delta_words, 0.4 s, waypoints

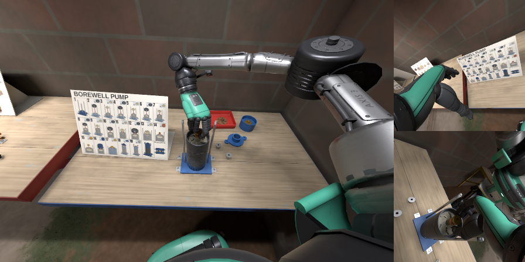R 18 338 328, -6 99 -8, 57 -4 -82, 29, tips 15 25 125, 24 68 125, 7 69 126, -10 40 66, -22 40 60. L -360 98 185, 0 100 0, 34 0 -94, 96, tips 15 12 123, 21 -106 124, 4 -106 125, -13 -107 122, -28 -104 102. Base. Head -20 40. Camera 1308, 3 72 69, 100 -4 0

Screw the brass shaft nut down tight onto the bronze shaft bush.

R right 2 down 1 ccw 2 tipright 1 close 2t500503500i500499500m500498500r500500500l500500500 L right 1 B500500500
